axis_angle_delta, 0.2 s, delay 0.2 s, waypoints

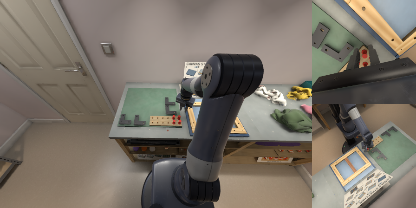R 478 -30 93, -1 -8 -100, -52 -85 7, 25. Base. Camera 19 155 682, 65 1 -76, 2 -100 0

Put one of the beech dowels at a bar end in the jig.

position: -5.6 8.7 -1.5; rotation: 0.15 0.01 0.99 27.2; gripper: 1.8
base: 0.0 0.0 0.0
